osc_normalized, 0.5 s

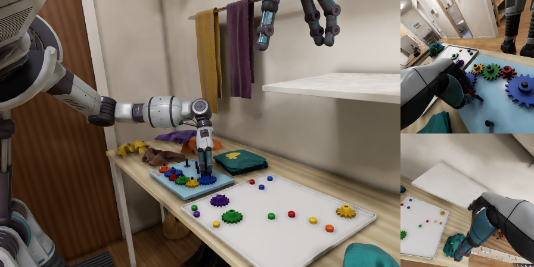R 566 -352 525, 0 0 -100, 100 0 0, 119, tips 21 -14 152, 30 130 154, 6 130 155. L 585 221 53, 0 -3 -100, 26 97 -2, 13, tips 21 -41 153, 34 -74 154, 8 -75 154. Camera 165 -845 518, 35 90 -26, 92 -38 -8

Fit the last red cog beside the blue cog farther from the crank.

[0.000, 0.000, 0.000, 0.000, 0.000, 0.000, -1.00, 0.000, 0.000, 0.000, 0.000, 0.000, 0.000, 0.000, 0.000, 0.000, 0.005, -0.005, 0.120, 0.000, 0.000, 0.000, 0.56, -0.001, 0.045, 0.002, 0.005, -0.061, 0.001, 0.000, -0.048, 0.002]
